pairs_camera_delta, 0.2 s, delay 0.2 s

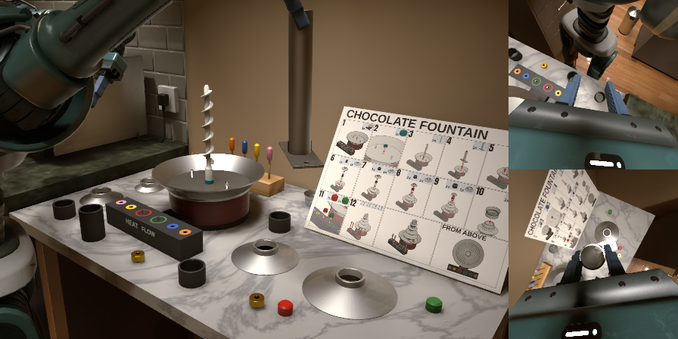R 77 -245 783, 45 85 27, -4 32 -95, 39. L -384 -155 1058, -29 88 -38, -91 -14 38, 46. Base. Camera 487, 1 -95 -32

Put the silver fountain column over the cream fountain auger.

R: position x=-50 y=-76 z=+50 rotation rx=+0.4 ry=-10.1 rz=-4.1 grip=-39 | L: position x=+0 y=+0 z=+0
